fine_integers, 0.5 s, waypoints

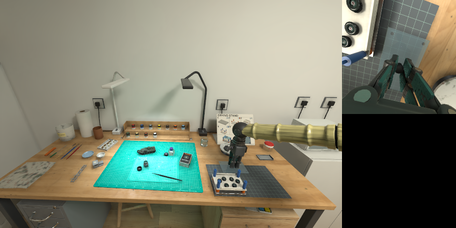R 703 -492 62, -1 0 -100, 98 -20 -1, 16. Base. Camera 142 -16 647, 91 -15 -38, -16 -99 0
70309,-49163,6164,-24248,-19855,107,1558,0,0,0

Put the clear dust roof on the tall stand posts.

68202,-47188,14648,-24239,-19844,156,0,-4,0,-2
